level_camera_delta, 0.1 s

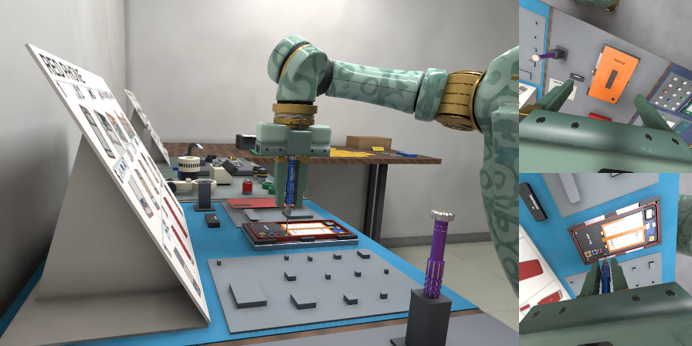R 54 144 577, 0 100 0, 98 0 20, 19. L 232 -14 150, 0 100 0, 40 0 -91, 110. Base. Camera 221, 1 18 98, 100 -5 0

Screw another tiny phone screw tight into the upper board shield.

R500504501500439500500 L500500500 B500500500
